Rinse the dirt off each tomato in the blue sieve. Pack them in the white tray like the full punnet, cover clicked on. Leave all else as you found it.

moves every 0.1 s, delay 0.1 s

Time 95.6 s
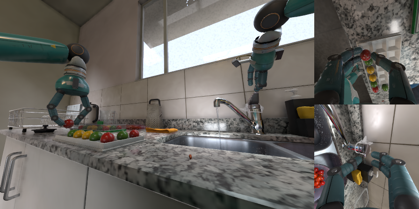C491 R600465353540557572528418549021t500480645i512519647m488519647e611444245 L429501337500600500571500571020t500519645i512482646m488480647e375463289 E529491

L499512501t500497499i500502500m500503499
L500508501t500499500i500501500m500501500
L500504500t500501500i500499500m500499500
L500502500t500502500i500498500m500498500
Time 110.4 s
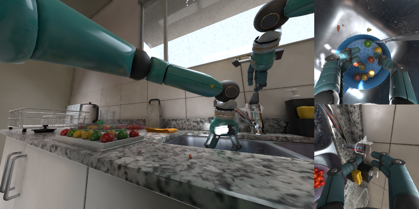C491 R600465353540557572528418549021t500480645i512519647m488519647e611444245 L559532351504595530600494505030t500524646i512477646m488477646e485457329 E529491

L503502501501499500500
hold
hold
hold
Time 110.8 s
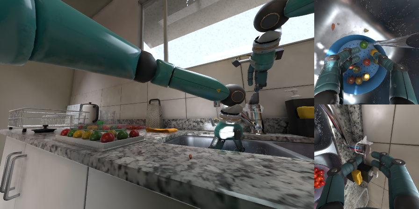C491 R600465353540557572528418549021t500480645i512519647m488519647e611444245 L562534352504595532599493509030t500524646i512477646m488477646e489459327 E529491

L497506507
L495513514
L494520514
L496522511
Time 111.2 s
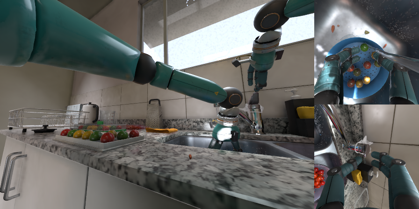C491 R600465353540557572528418549021t500480645i512519647m488519647e611444246 L561538356504595532599493509030t500524646i512477646m488477646e488462329 E529491

L498520506
L500516502e503506499
L500514500
L500512500t500496500i500504500m500504500
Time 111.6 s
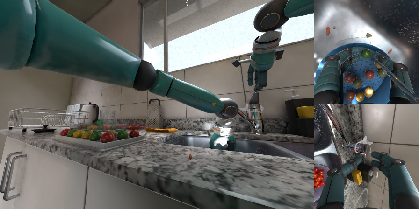C491 R600465353540557572528418549021t500480645i512519647m488519647e611444245 L560545358504595532599493509030t500524646i512477646m488477646e488465329 E529491

L500510499t500495500
L500505500t500495500i500504500m500504500
Lt500499500i500500501m500500501
Lt500496499i500503500m500503500
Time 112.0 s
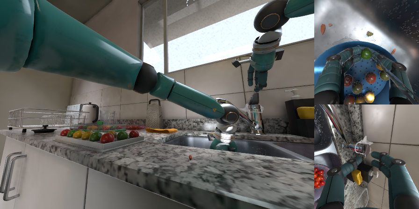C491 R600465353540557572528418549021t500480645i512519647m488519647e611444245 L560550358504595532599493509023t500520646i512480646m488480646e489468329 E529491

Lt500493498i500506499m500505499
Li500506498m500506498
Lt500493498
Li500505498
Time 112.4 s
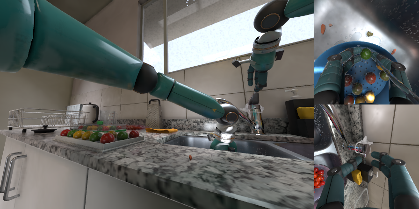C491 R600465353540557572528418549021t500480645i512519647m488519647e611444245 L560550358504595532599493509021t500519645i512481647m488481646e489468329 E529491

Lm500505499
L500499500500500499500
L499492500501501496500
L499482500502503492500
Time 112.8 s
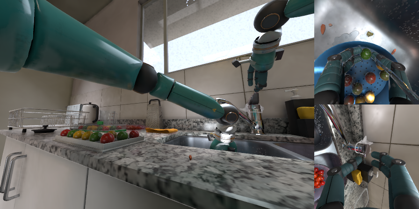C491 R600465353540557572528418549021t500480645i512519647m488519647e611444245 L560549358505595532599492509020t500519645i512481646m488482647e487466329 E529491

L501472500503504489500
L503468501504504487500
L505474502504504488500
L507482502503503491500
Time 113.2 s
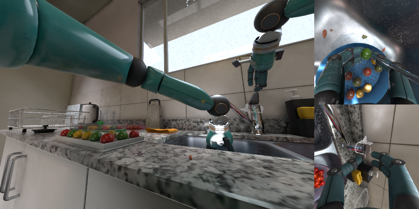C491 R600465353540557572528418549021t500480645i512519647m488519647e612444245 L561537359522590537597475502020t500519645i512481646m488482647e477459333 E529491

L505491501
hold
hold
hold
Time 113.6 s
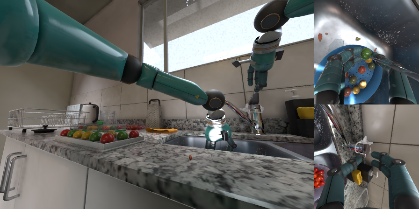C491 R600465353540557572528418549021t500480645i512519647m488519647e611444245 L563534359528588538595470500020t500519645i512481646m488482647e476458333 E529491

hold
L491493498499501501500
L481484495497501502500
L470475492496501503500
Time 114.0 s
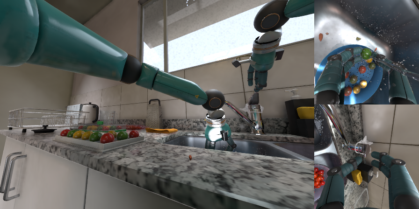C491 R600465353540557572528418549021t500480645i512519647m488519647e611444245 L560532359528589537596471500020t500519645i512481646m488482647e472455333 E529491

L464470490495500504500
L460467489494500505500e464477499
L459466489494501505500e464476496
L459466489494501505500
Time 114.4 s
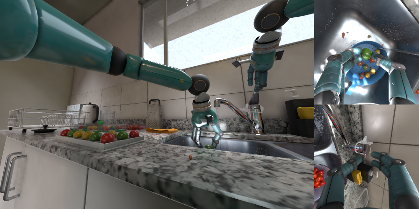C491 R600465353540557572528418549021t500480645i512519647m488519647e611444245 L547521355524592531597475501020t500519645i512481646m488482647e461449334 E529491

L459465489494501505500
L458467488493501505500
L457470488493501505500
L455474488494501506500
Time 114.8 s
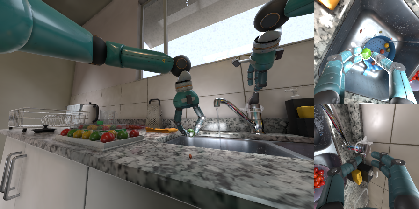C491 R600465353540557572528418549021t500480645i512519647m488519647e611444245 L529506349518596522598481501020t500519645i512481646m488482647e445441331 E529491

L452479487494501506500
L450485486494500505500
L449490486494500505500
L448495486493501505500e460504486
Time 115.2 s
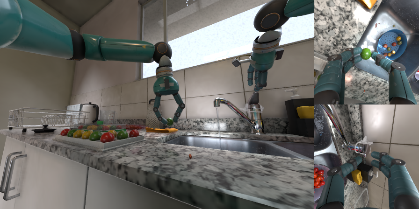C491 R600465353540557572528418549021t500480645i512519647m488519647e611444245 L508497343511598514599488501020t500519645i512481646m488482647e428439328 E529491

L448498486493501505500
L450502486494501505500
L454506487495501505500
L464508490496501504500
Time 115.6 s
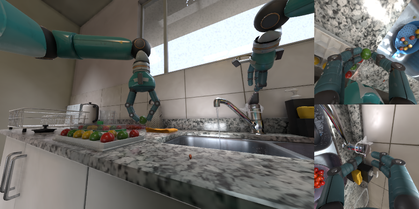C491 R600465353540557572528418549021t500480645i512519647m488519647e611444245 L483497336504600504600496500020t500519645i512481646m488482647e406444320 E529491

L475509493496500503500
L488506496
L497502499499500501500
L500500500
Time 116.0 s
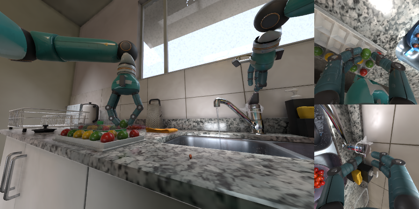C491 R600465353540557572528418549021t500480645i512519647m488519647e612444245 L474500334501600500600499500020t500519645i512481646m488482647e402447317 E529491

hold
hold
L500506501
L500511501
